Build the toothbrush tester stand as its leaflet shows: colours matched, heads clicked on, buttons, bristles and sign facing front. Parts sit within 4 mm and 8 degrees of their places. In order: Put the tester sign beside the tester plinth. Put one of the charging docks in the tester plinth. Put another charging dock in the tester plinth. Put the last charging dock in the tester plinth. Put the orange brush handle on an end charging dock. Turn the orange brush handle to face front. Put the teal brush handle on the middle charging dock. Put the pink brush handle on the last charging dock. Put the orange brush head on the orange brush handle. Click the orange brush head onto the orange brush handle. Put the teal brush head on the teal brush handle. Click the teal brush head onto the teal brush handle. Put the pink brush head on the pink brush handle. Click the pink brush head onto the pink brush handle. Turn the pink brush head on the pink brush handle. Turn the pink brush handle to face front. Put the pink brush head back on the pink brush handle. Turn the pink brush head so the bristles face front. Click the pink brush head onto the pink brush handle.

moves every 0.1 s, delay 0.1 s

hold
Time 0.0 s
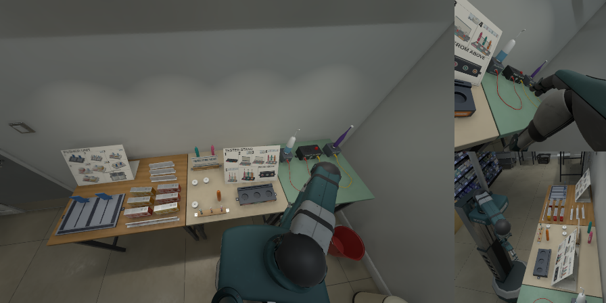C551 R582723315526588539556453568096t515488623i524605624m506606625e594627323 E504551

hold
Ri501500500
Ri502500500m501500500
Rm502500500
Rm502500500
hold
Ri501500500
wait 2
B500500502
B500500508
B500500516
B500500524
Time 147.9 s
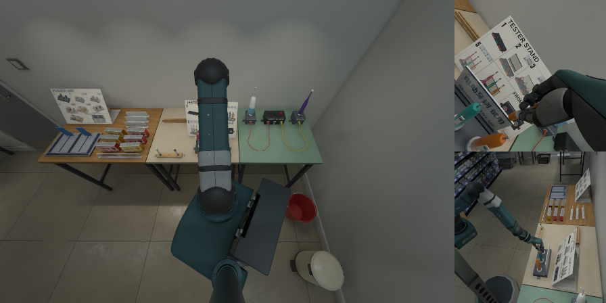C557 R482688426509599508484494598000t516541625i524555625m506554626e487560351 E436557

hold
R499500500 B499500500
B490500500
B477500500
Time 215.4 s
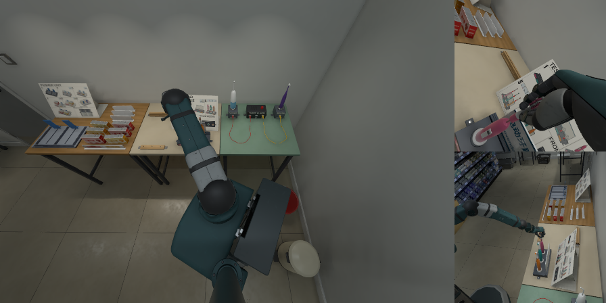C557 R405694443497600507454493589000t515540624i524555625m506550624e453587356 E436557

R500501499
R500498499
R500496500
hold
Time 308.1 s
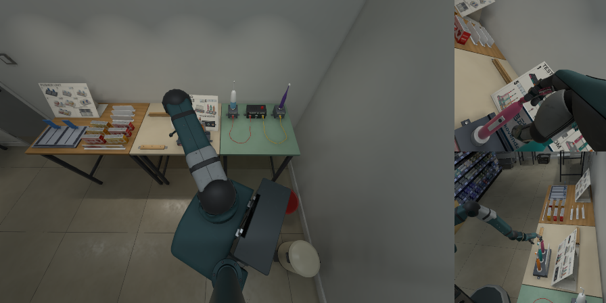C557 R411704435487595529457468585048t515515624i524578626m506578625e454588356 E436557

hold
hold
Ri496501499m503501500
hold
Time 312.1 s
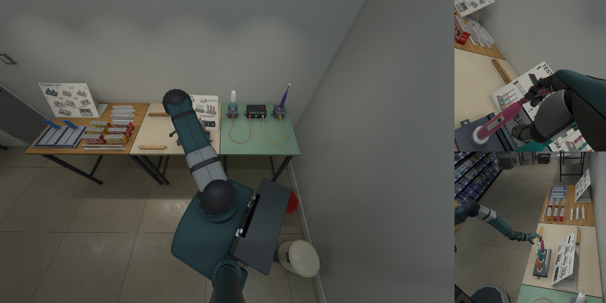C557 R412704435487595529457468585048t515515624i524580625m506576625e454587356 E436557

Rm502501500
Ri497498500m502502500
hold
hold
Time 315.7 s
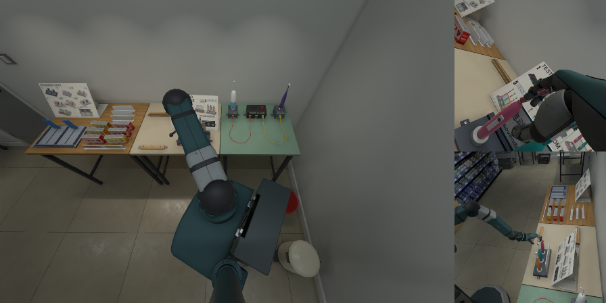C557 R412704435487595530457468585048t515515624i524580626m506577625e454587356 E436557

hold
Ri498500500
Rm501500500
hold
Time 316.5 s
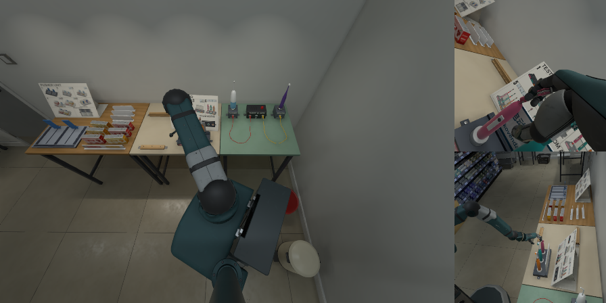C557 R412704435487595530457468585048t515515624i524579625m506578625e454587356 E436557

Ri499499500
Rm502501500
hold
Rm502500501
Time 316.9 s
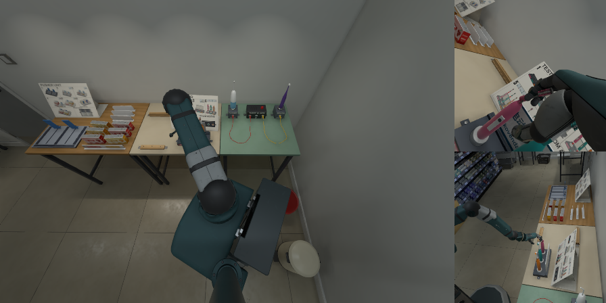C557 R412704435487595529457468585048t515515624i524577625m506579625e454587356 E436557

hold
Ri500501500m500499500
Rt506503501i500504500m499500500
Rt532520497i501523498m500512502
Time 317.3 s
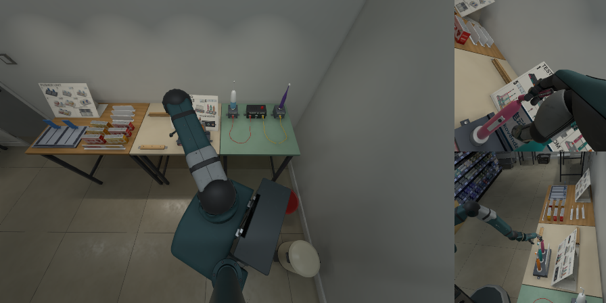C557 R412704435487595529457468585048t515515624i524577625m507580626e454587356 E436557

Rt551542484i502544490m500536500
Rt547561466i504558476m499556489
Rt517568455i502546475m499554480
Rt491553462i500522483
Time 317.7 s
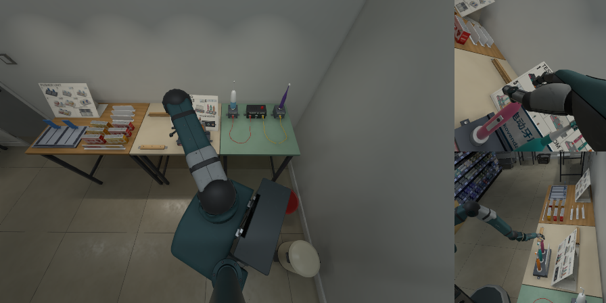C557 R412704435487595529457468585050t571562604i527628611m506625623e454587356 E436557

Rt484529479i499506494m499518485
Rt492509494i499497502m499508493
Rt497502499i498480512m500493505
Rt502498502i497457512m500465515
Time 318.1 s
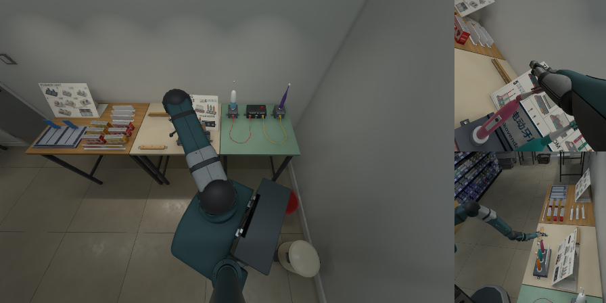C557 R412704435487595530457468585028t560601575i527638602m504650605e454587356 E436557

Rt502496504i497449502m500444510
Rt504495504i498461493m500447498
Rt504496503
hold
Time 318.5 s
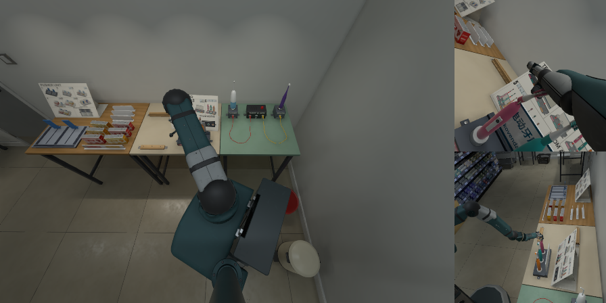C557 R412704435487595530457468585000t562598579i523584607m504591615e454587356 E436557

Rm500497498
hold
hold
hold
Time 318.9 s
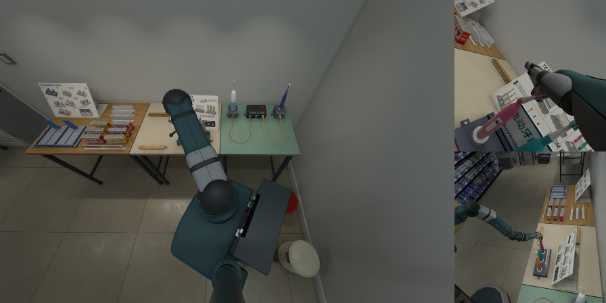C557 R412704435487595530457468585000t564596580i523581605m504585611e454587356 E436557

hold
hold
hold
hold
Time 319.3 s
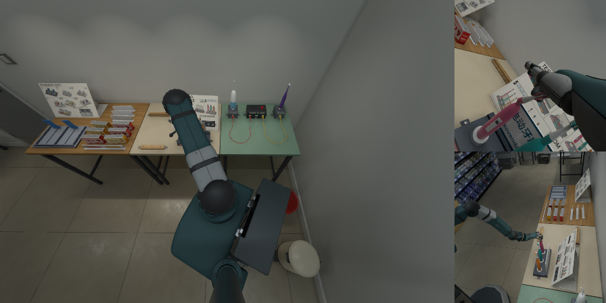C557 R412704435487595530457468585000t564596580i523581605m504584611e454587356 E436557

hold
hold
hold
hold
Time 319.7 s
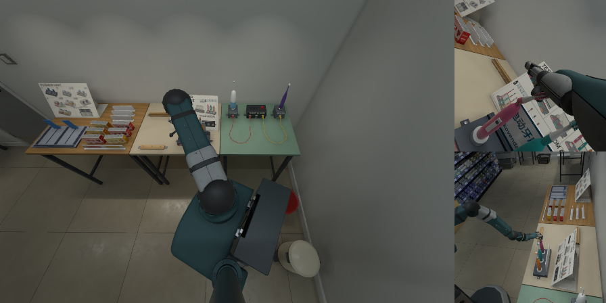C557 R412704435487595530457468585000t564596580i523581605m504584611e454587356 E436557

hold
hold
hold
hold
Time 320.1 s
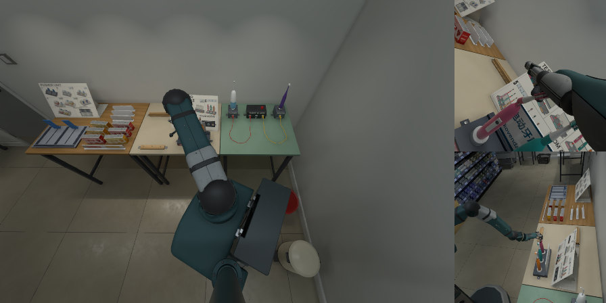C557 R412704435487595530457468585000t564596580i523581605m504584611e454587356 E436557

hold
hold
hold
hold
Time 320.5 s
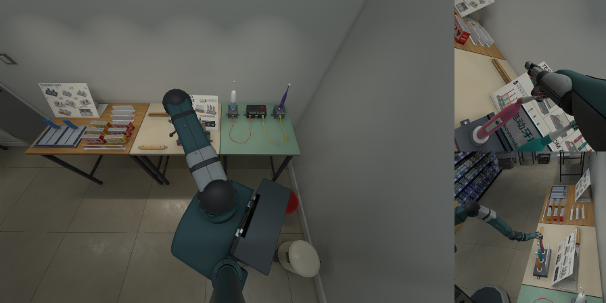C557 R412704435487595530457468585000t564596580i523581605m504584611e454587356 E436557

hold
hold
hold
hold
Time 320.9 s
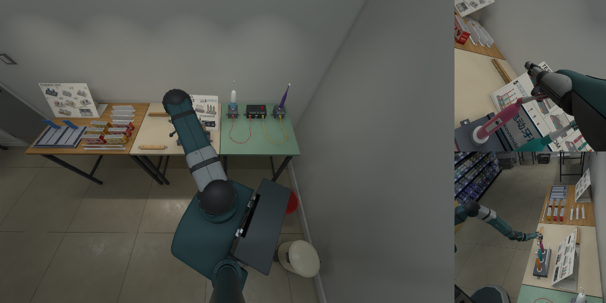C557 R412704435487595530457468585000t564596580i523581605m504584611e454587356 E436557

hold
hold
hold
hold
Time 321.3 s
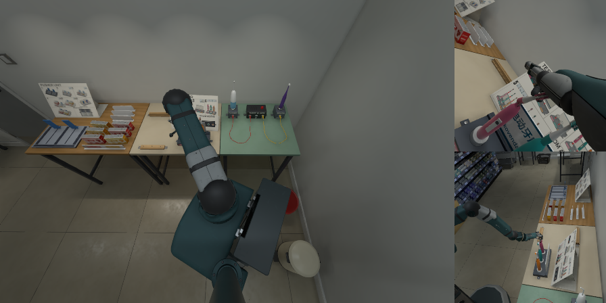C557 R412704435487595530457468585000t564596580i523581605m504584611e454587356 E436557

hold
hold
hold
hold
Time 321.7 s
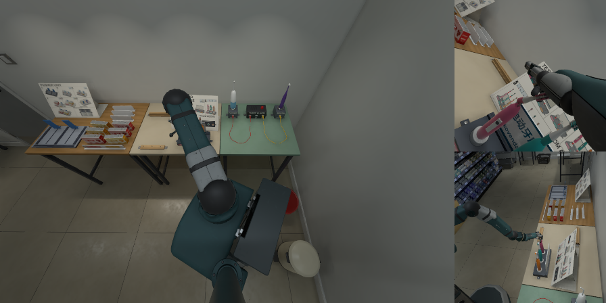C557 R412704435487595530457468585000t564596580i523581605m504584611e454587356 E436557

hold
hold
hold
hold
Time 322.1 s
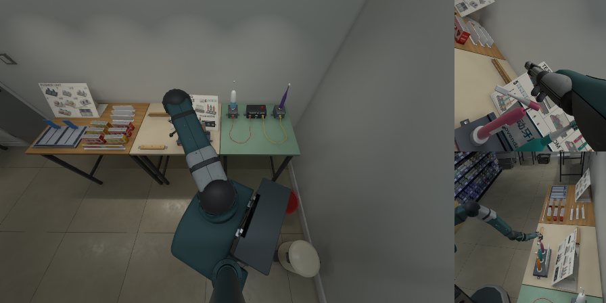C557 R412704435487595530457468585000t564596580i523581605m504584611e454587356 E436557

hold
hold
hold
hold
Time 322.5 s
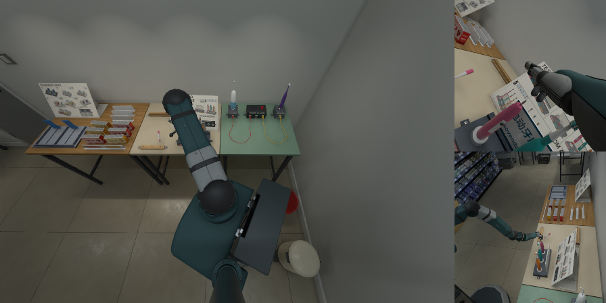C557 R412704435487595530457468585000t564596580i523581605m504584611e454587356 E436557

hold
hold
hold
hold
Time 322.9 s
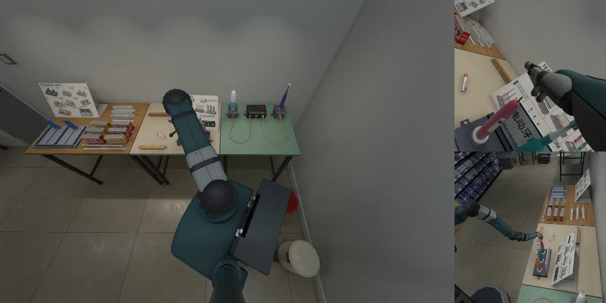C557 R412704435487595530457468585000t564596580i523581605m504584611e454587356 E436557

hold
hold
hold
hold
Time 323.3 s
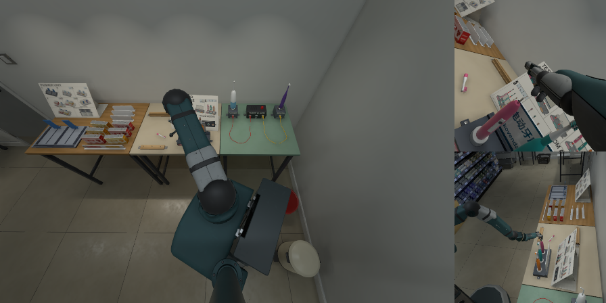C557 R412704435487595530457468585000t564596580i523581605m504584611e454587356 E436557

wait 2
Rt504495502i500501503
Rt512473517i500507513m501504504
Rt503442535i500518518m501509508
Rt473416542i501523514m501516512
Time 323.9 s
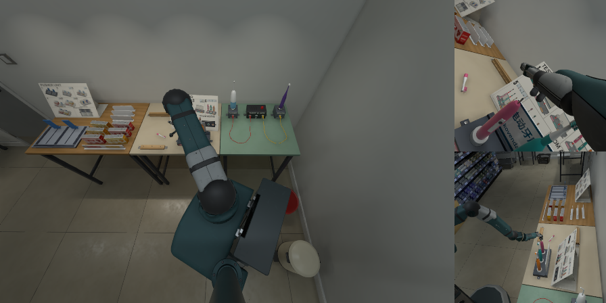C557 R412704435487595530457468585000t572583589i523586614m505587614e454587356 E436557

Rt443416527i501516506m501515509
Rt447444511
Rt469471498m501506502
Rt489489497
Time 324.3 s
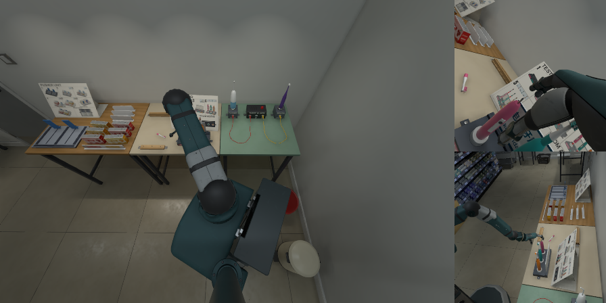C557 R412704435487595530457468585095t523495625i524606624m506604624e454587356 E436557

Rt495495498
hold
R500498500
R500490500
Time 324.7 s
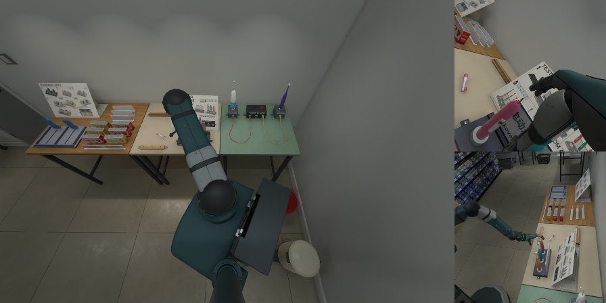C557 R412704435487595530457468585096t516488623i524606624m507606625e454587356 E436557

R499481501499499499500t500513502i500490501m500493500
R496476504497498496500t500518502i500484501m500488500
R494476507495496493500i500486501m500488500
R491481510494494490500t500512500i500488500m500488500
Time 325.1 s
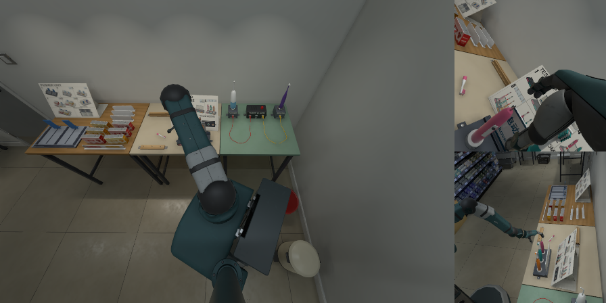C557 R411696436490596527454472584080t515501625i524593625m506598625e454582355 E436557

R489487513493493488500t500511500i500488500m500488500
R489493513492493488500t500512500i500489500m500488500
R490499512493493489500t500505500i500495500m500488500
R491508509494493491500t500503500i500495500m500495500
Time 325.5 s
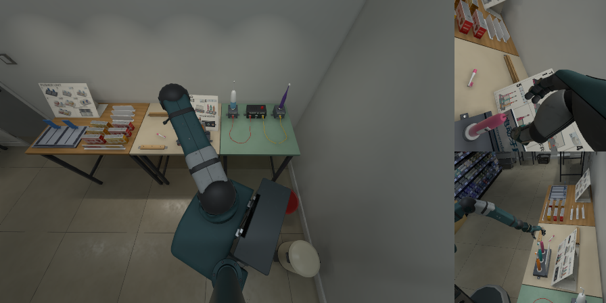C557 R407691441505599515442490581053t515514625i524580625m506583625e454581354 E436557

R493515507495495493500t500502500m500495500
R496517504t500499500i500499500m500499500
R498516501500499499500t500500499i500500499m500498500
R500509500i500499500
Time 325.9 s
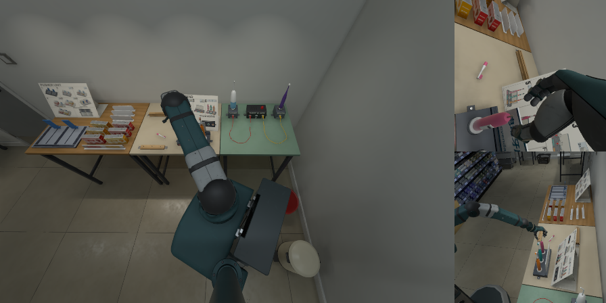C557 R405697443512599510437500578048t515515625i524577625m506578625e452590356 E436557

R500502500t500501500
R500500500500500500500
Rt500501500
Rt500502500m500499500
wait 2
R500505500
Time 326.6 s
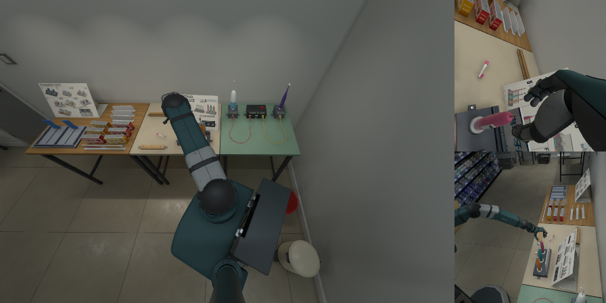C557 R405699443512599510436500577045t516517624i524576625m506577625e451592356 E436557

R500513500
R500520500
R500523500
R500524499
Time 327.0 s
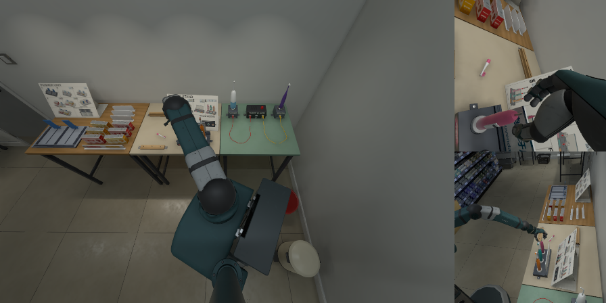C557 R405704443512599510436500577044t516517624i524576625m506576625e451596357 E436557

R500524500
R500521500
R500518500
R499512500
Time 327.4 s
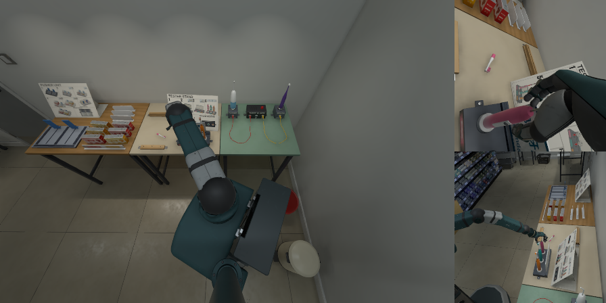C557 R405714443513599510436500577044t516517624i524576625m506576625e451605358 E436557

hold
R500500500
hold
hold
hold
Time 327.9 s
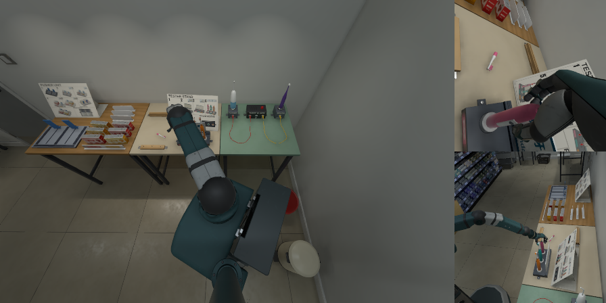C557 R405717443512599510436500577044t516517624i524576625m506576625e450608358 E436557

R500500499501497498500
R499500499503494497500
R499500499505491495500
R499500498506489494500
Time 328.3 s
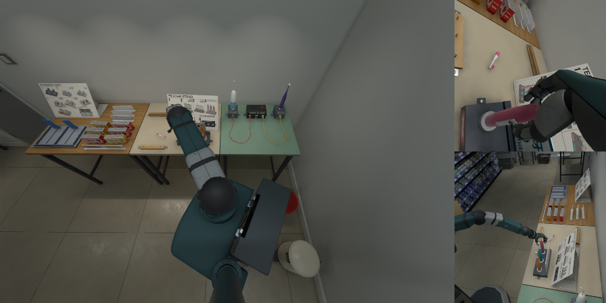C557 R405717443515598514432500573044t516517624i524576625m506576625e450608358 E436557

R500500498507488494500
R500500498508488493500
R500501497509488493500
R499501498509488494500
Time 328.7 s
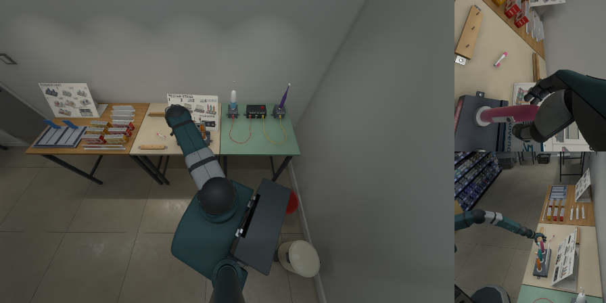C557 R405717443521594529420500559044t516517624i524576625m506576625e449606358 E436557

R500501498508490495500
R500501498507492495500
R500501498506493496500
R500501499505496498500
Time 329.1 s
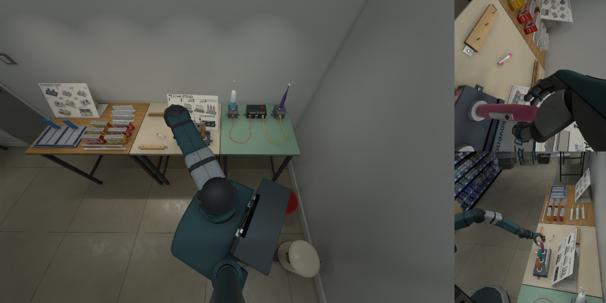C557 R405718443523587543412500547044t516517624i524576625m506576625e449605357 E436557

R500500500503498499500
hold
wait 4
R500501499
hold
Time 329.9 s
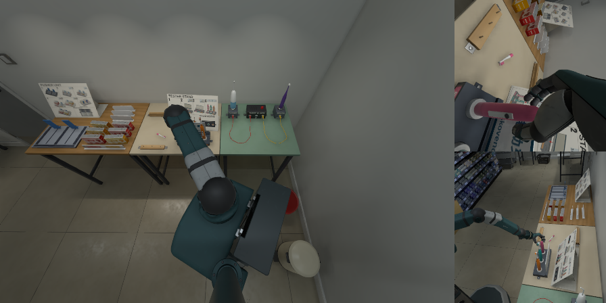C557 R405718443523585547410500544044t516517624i524576625m506576625e448605357 E436557

hold
hold
Rt500505500i500495500m500495500
hold
Ri500495500m500495500
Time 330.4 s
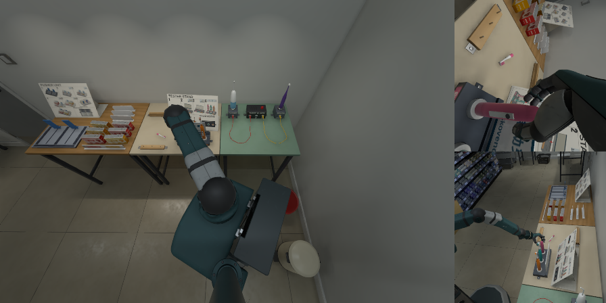C557 R405718442523585546410500544040t516519624i524574625m506574625e448605357 E436557

Rt499504500i500495500m500495500
Rt499504500i500495500m500495500
Ri500495500m500495500
Rt500504500i500495500m500495500
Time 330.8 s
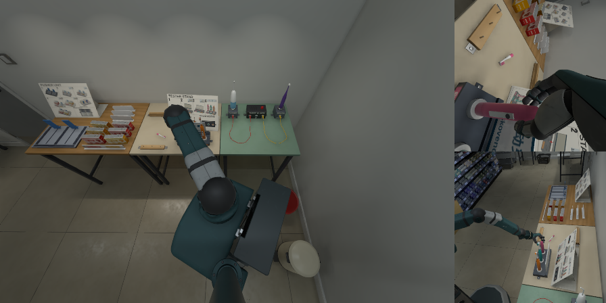C557 R405718442523585546410500544029t515524624i524567625m506568625e448605357 E436557

Rt500504500i500495500m500495500
Rt500504500i500494500m500495500
Rt500501500i500499500m500499500
Rt501506499i499498499m500498499
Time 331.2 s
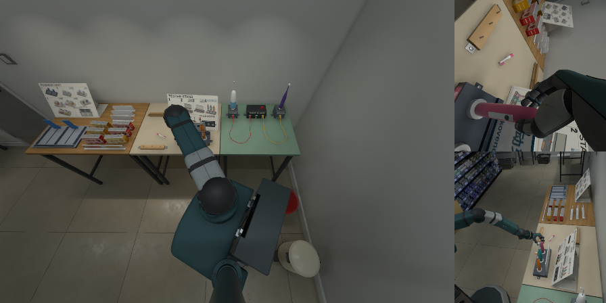C557 R405718442523585547410500544023t515526625i524563626m506563626e448605357 E436557

hold
Rt501508498i500496499m500496498
Ri500496499
Rm500496499
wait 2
R500500501497503502500
R500499502494506503500
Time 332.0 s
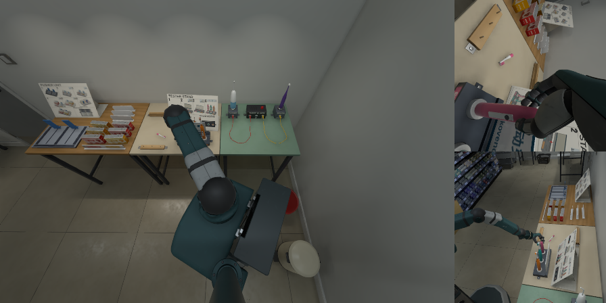C557 R405718442523586546411500545021t515527624i524563625m507564626e448605357 E436557

R500499502491509505500
R500499503489512507500
R500499503489514507500
R500499502490514508500
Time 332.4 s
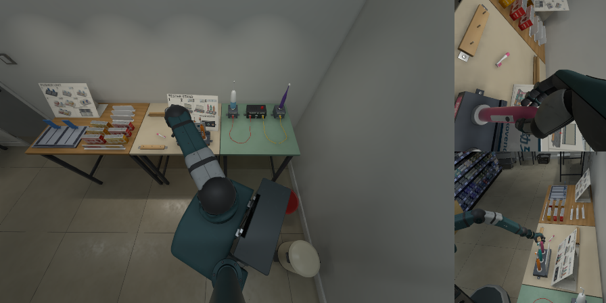C557 R405718443521593530419500558021t515527624i524562625m507564626e449606358 E436557

R501499502491515508500
R501500503491515508500
R501500503492515508500
R502500502493515509500
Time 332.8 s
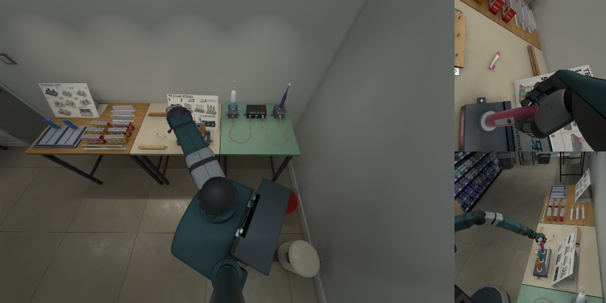C557 R404718443514598512434500575021t515527624i524562625m507564626e450608358 E436557

R502500501494515509500
R502500501494515509500
R502501501495514509500
R502501500496513508500
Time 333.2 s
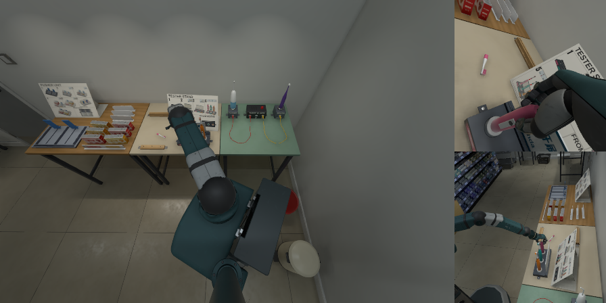C557 R405717444501600501453500588021t515527624i524561625m507564626e451608359 E436557

R501501500497510507500
R501501500498507505500
hold
hold
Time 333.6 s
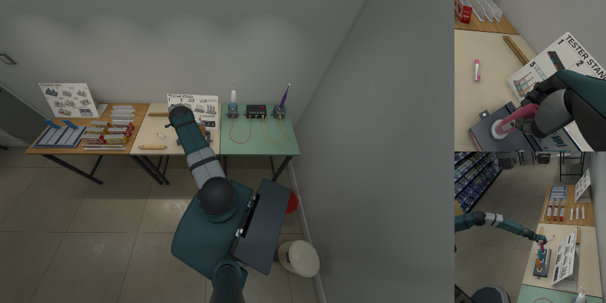C557 R405717443492600497466500594021t515527624i524561625m507564626e452608359 E436557

R500500500500500500500
hold
Rt500505499i500499500m500497499
Rt500502500m500499500
Rt500499500i500501500m500501500
